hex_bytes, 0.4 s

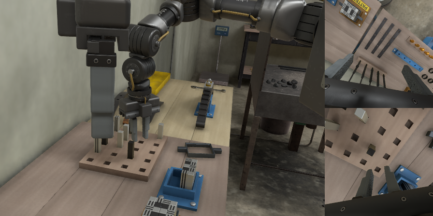R -36 420 833, 6 100 0, 85 -5 53, 26. L -58 130 333, 0 100 0, 16 0 -99, 110. Base. Camera 537, 3 36 93, 100 -8 0

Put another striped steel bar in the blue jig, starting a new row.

BA959980383C8512A3C3A800800800800800800000800800800
